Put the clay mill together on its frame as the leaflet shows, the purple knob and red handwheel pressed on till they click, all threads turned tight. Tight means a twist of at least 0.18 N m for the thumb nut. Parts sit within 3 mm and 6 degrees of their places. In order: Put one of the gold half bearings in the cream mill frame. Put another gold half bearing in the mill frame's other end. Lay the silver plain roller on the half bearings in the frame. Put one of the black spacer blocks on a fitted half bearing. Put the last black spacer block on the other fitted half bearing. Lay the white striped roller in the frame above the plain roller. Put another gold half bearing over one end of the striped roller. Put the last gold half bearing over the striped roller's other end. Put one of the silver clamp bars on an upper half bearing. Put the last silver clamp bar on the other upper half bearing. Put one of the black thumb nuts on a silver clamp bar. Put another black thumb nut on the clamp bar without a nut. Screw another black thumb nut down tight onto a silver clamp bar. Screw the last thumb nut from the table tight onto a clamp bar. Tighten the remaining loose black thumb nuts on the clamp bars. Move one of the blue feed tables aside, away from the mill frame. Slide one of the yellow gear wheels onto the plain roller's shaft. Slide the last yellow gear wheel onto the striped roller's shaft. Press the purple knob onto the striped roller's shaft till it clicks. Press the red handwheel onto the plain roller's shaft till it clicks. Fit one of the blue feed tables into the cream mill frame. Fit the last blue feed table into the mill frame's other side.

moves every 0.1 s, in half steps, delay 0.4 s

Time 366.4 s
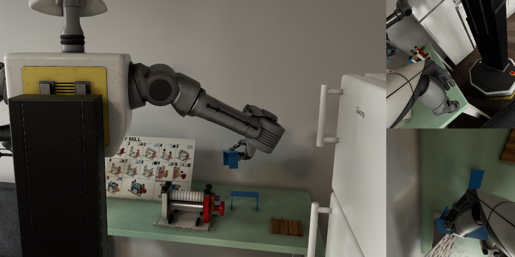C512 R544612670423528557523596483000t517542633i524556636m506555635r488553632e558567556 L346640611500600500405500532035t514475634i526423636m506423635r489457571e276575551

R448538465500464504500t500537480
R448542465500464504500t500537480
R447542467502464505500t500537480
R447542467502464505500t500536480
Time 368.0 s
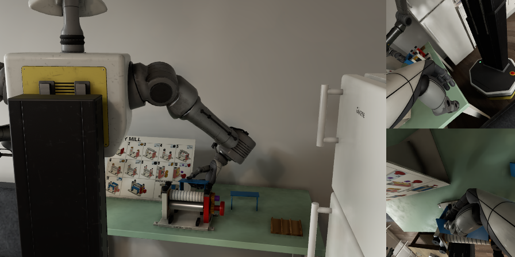C512 R495642643411512456509599509000t517542633i524556636m506555635r489553631e537584576 L346640611500600500405500532035t514475634i526423636m506423635r489457571e276575551

R498504487t499536481
Rt499536481
Rt499536481
Rt499536481
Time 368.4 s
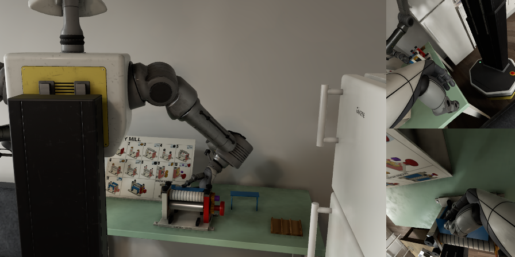C512 R492646637413511451507599509000t517542633i524556636m506555635r489553631e536586574 L346640611500600500405500532035t514475634i526423636m506423635r489457571e276575551

Rt499536481
Rt499536481
R502500496t498536481
Rt498536481
Rt498536481r500491495
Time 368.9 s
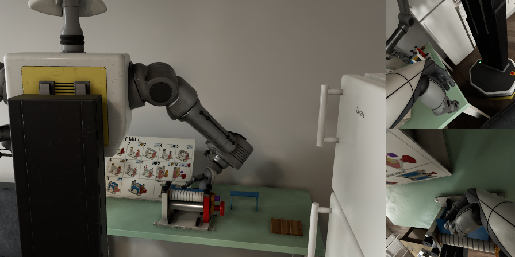C512 R492647637413511451507599509000t517542633i524556636m506555635r489553631e536586573 L346640611500600500405500532035t514475634i526423636m506423635r489457571e276575551

Rt498536481
Rt498536481
Rt498536481
Rt498536481m500493496
Rt498536481
Rt498536481
Rt498536481
Rt498536481
R499500502504498500500t497536481
R500502504512494499500t497536481
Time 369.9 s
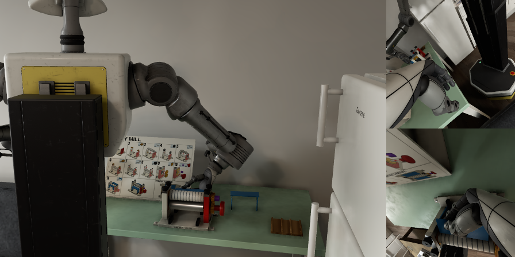C512 R492647637413511451507599509000t517542633i524556636m507555635r488553631e536586573 L346640611500600500405500532035t514475634i526423636m506423635r489457571e276575551

R499504506513492500500t497536481
R499508502t497536481
R498510499t497536481r501490495
R501508498t497536481
R501508498t497536481
R499510497501500498500t497536481r500491495
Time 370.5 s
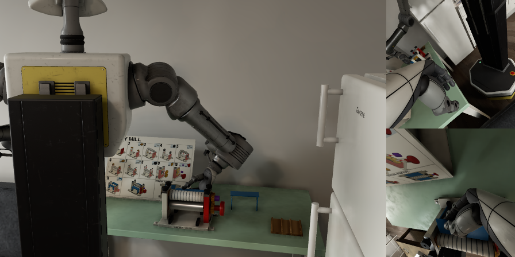C512 R492648638415514448506598517000t517542633i524556636m507555635r488553631e535587574 L346640611500600500405500532035t514475634i526423636m506423635r489457571e276575551

R498510499t497536482m499493497
R499508497t497536482
R499508497t497536481
Rt497536481
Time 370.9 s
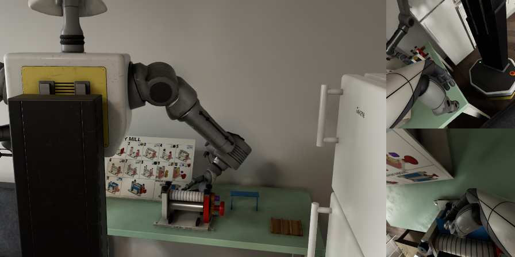C512 R492650638415514448506598517000t517542633i524556636m507555635r490553631e534587574 L346640611500600500405500532035t514475634i526423636m506423635r489457571e276575551

Rt497536481
Rt497536481
Rt497536481
Rt497524490i497483492m499495498r500494497
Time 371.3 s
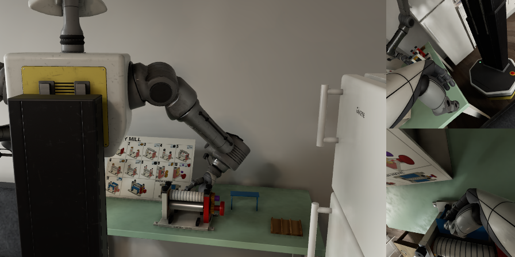C512 R492653638415514449506598517000t517542633i524556636m507555635r490553631e533588575 L346640611500600500405500532035t514475634i526423636m506423635r489457571e276575551

Rt499506498i499496498m500499499r500498499
Rt500499500i499500500m500501500r500501500
Ri499501500
Ri500501500m500501500r500501500
Rt500500499m500501500
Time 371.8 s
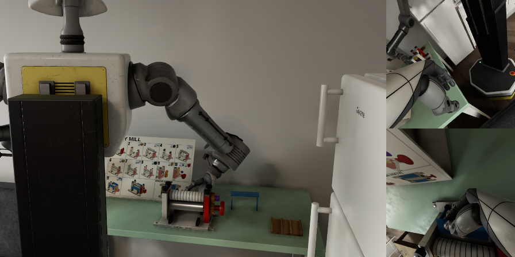C512 R492653638416515449507598517000t517542633i525556636m507555635r490553631e533588575 L346640611500600500405500532035t514475634i526423636m506423635r489457571e276575551

Rt500497500i500503500m500504500r500503499
Rt499493500i500509499m500509500r500507500
Rt498490501i500513499m500511500r500510499
Ri500509499m500509500r499513500
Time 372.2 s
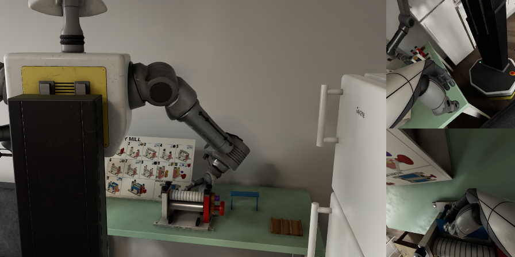C512 R492653638416515449507598517002t517539634i524559636m507557635r490556632e533588575 L346640611500600500405500532035t514475634i526423636m506423635r489457571e276575551

Rt500497500i500504500r499509500
Rt500501500
Rt500501500
R501498498
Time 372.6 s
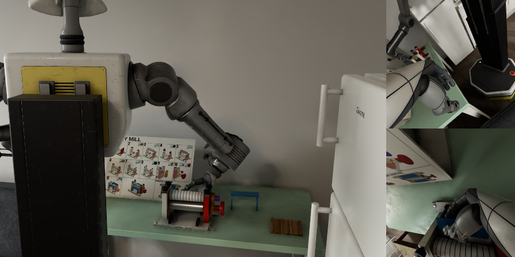C512 R492653638416515449507598517021t515531634i524569635m507567635r490564631e533588575 L346640611500600500405500532035t514475634i526423636m506423635r489457571e276575551

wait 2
R500498500
hold
R503498504500504500500
R508498511500510500500
R512496520500514500500
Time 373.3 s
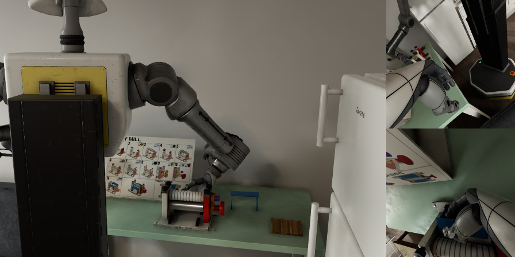C512 R492653638416515449507598517024t515530634i524571635m507570635r489571631e533588575 L346640611500600500405500532035t514475634i526423636m506423635r489457571e276575551

R518494530502518501500
R520496534500522500500
R518496530500522500500
R515492524500518500500
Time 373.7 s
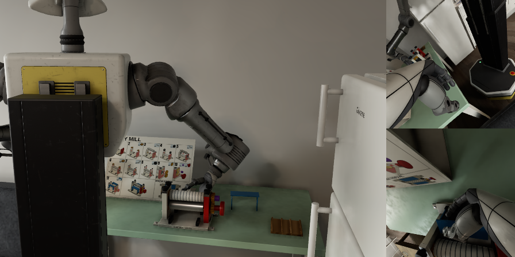C512 R493653639414514451507598516024t515530634i524571635m507570635r489571631e533588575 L346640611500600500405500532035t514475634i526423636m506423635r489457571e276575551

R508482511
R504468500
R507454495e524480493
R514440494499502502500
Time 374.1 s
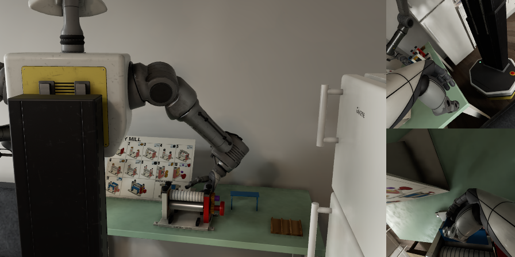C512 R497652648407514466509598515024t515530634i524571635m507570635r489571631e533587577 L346640611500600500405500532035t514475634i526423636m506423635r489457571e276575551

R523422492497506501500
R537418486497512501500
R559442479496524503500
R576472473495532504500
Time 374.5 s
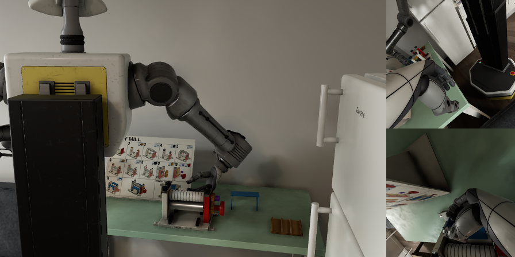C512 R498645649406514468510598515024t515530634i524571635m507570635r489571631e538583574 L346640611500600500405500532035t514475634i526423636m506423635r489457571e276575551

R584490470495536504500
R583498472496536503500
R581500471496536503500
R579498472496536503500
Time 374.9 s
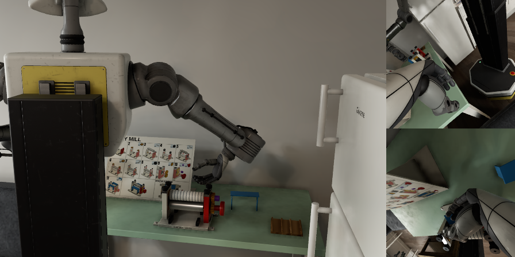C512 R506632647403514478511599512024t515530634i524571635m507570635r489571631e546579567 L346640611500600500405501532035t514475634i526423636m506423635r489457571e276575551

R580498470497536501500
R580500470497536501500
R580498470496536503500
R576504473496538503500
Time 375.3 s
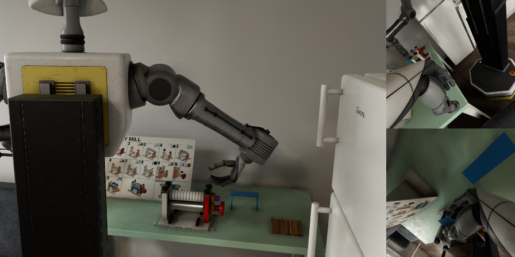C512 R524631642401511504512599506024t515530634i524571635m507570635r489571631e553576553 L346640611500600500405500532035t514475634i526423636m506423635r489457571e276575551

R566522474497538501500
R553546478497536501500
R534574484499534502500
R517586489499530502500
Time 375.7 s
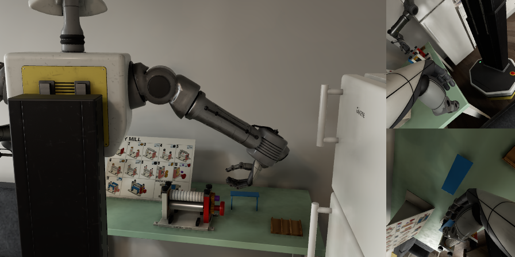C512 R544631637406511533511599499024t515530634i524571635m507570635r489571631e558573538 L346640610500600500405500532035t514475634i526423636m506423635r489457571e276575551

R508578493497524501500
R505558498498518499500
R503540506500512500500
R501526507500506500500
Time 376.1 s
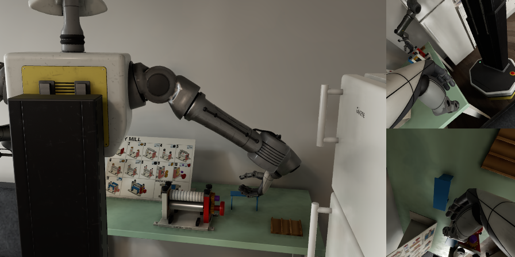C512 R555643634418510556509599495024t515530634i524571635m507570635r489571631e554579533 L346640610500600500405500532035t514475634i526423636m506423635r489457571e276575551

R499512506
hold
hold
hold
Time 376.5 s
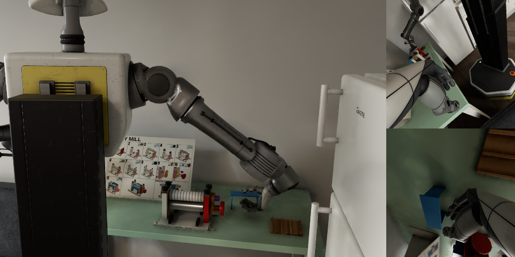C512 R556654635424510565507600494024t515530634i524571635m507570635r489571631e551584534 L346640611500600500405500532035t514475634i526423636m506423635r489457571e276575551

R500498509t500502500i500499500m500498500r500498500
R500498521t501505500i500496500m500495500r500495500
R499496527
R501496528499502497500t501504500i500496500m500495500r500495500
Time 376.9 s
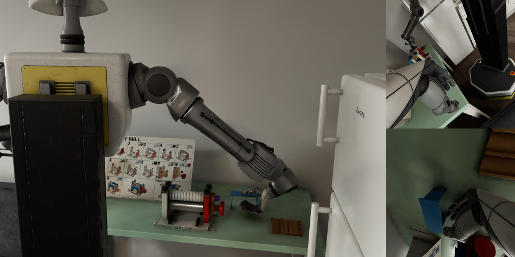C512 R556656636425510565508599493024t515530634i524571635m507570635r489571631e550585535 L346640611500600500405500532035t514475634i526423636m506423635r489457571e276575551

R501496523t501504500i500496500m500495500r500495500
R500496516i500496500m500495500r500495500
R500496509t501504500i500496500m500495500r500495500
Rt501504500i500496500m500495500r500495500
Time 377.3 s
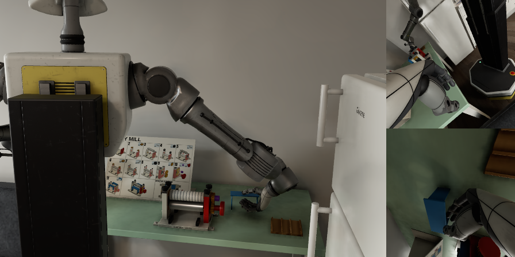C512 R557656640425510565508599493015t516535634i524567635m507566635r489567631e549585541 L346640611500600500405500532035t514475634i526423636m506423635r489457571e276575551

Ri500496500m500494500r500495500
Rt501504500i500495500m500498499r500496500
Rt500499500i500495500m500500499
Rt501507498i500497499m500496498r500497500
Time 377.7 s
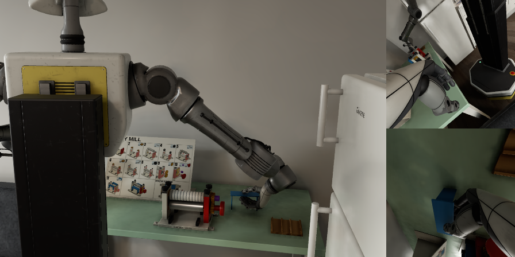C512 R557656644425511566509599493005t517539634i524562635m507560636r489560631e549585543 L346640611500600500405500532035t514475634i526423636m506423635r489457571e276575551

Rt503523490i498489494m499491496r500496500
Rt505537481i496482490m499487494
Rt505540478i496478489m499486493
Rt505538478i494479489m498485492
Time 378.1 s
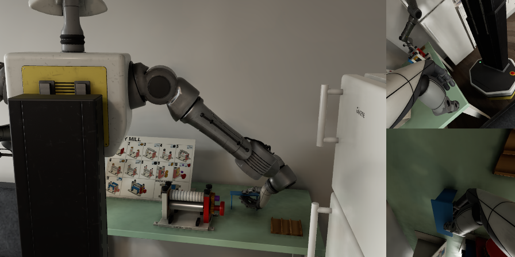C512 R557656644426511566509599493002t517540635i525558636m507558635r489556631e549585543 L346640611500600500405500532035t514475634i526423636m506423635r489457571e276575551

R496494498t505538479i493481490m496484491
R492478498t505537479i496478489
R485462499t505537479
R459452501t505537479
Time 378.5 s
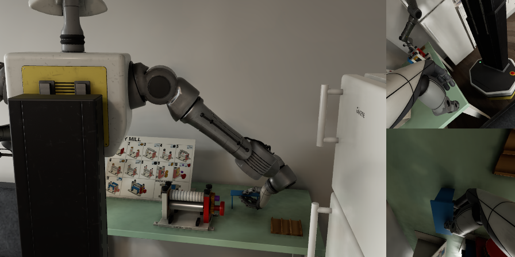C512 R557656644426511566509599493000t517543633i528556634m509558636r489552631e549585543 L346640611500600500405500532035t514475634i526423636m506423635r489457571e276575551

R432452500t505537479
R418456501t505537479e513486459
R416462500t505537479
R429468501t505537479
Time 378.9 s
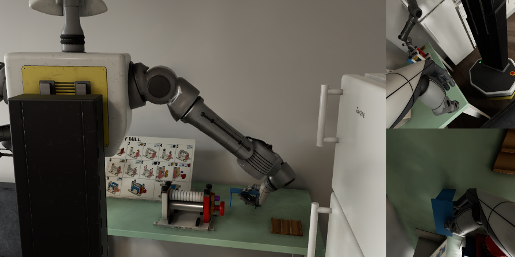C512 R555651644426512566509599493000t518544633i525558635m508558636r489552631e551583538 L346640611500600500405500532035t514475634i526423636m506423635r489457571e276575551

R447476501t505537479
R470486500t505537479
Rt505536479
Rt505536479
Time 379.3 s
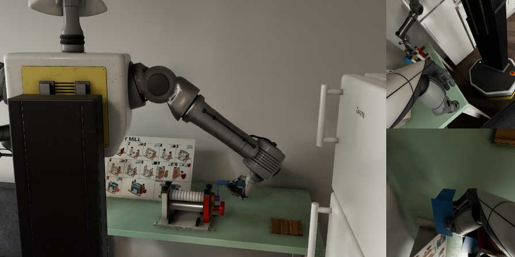C512 R538642645426512566509599493000t518544633i525558635m508558636r489552631e553580530 L346640610500600500405500532035t514475634i526423636m506423635r489457571e276575551

Rt505536479m497484491
Rt504536480 B501500499
Rt504536480 B508504492
Rt505536480 B520510479
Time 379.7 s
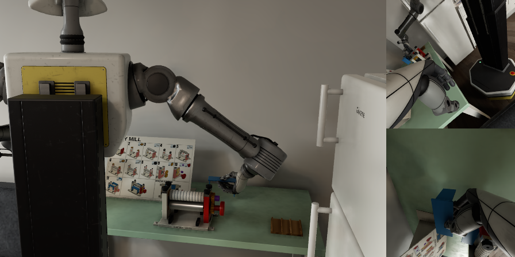C512 R533640645426511566509599493000t518544633i525558635m508558636r489552631e554580529 L346640611500600500405500532035t514475634i526423636m506423635r489457571e276575551

Rt505536480 B533515466
Rt505536480m496483491 B543519457
Rt505536480 B548521453
Rt505536480 B546520454
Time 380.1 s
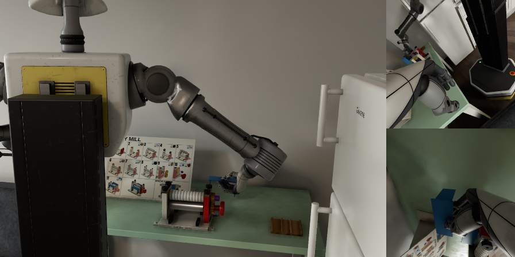C512 R534640644427511567508599493000t518544633i525558635m510558636r489552631e552580529 L347639613500600500406500534035t514475634i526423636m506423635r489457571e275575559

Rt505536480i496477488m501485492 B538517461
Rt504536480 B526512472
R503494486502500501500t504536480 B512506487
Rt504536480m499484491
